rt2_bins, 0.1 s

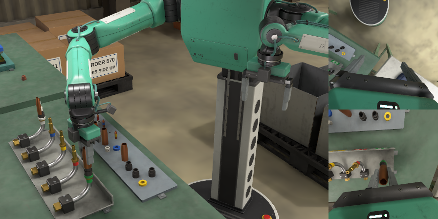R 731 -150 158, 1 0 -100, 31 95 1, 24. L 425 283 331, 0 0 -100, 0 100 0, 110. Base. Camera 1501 606 884, -75 -47 -47, -52 85 -1

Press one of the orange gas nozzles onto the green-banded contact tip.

0 128 128 126 128 128 114 255 128 128 128 128 128 128 0 128 128 128
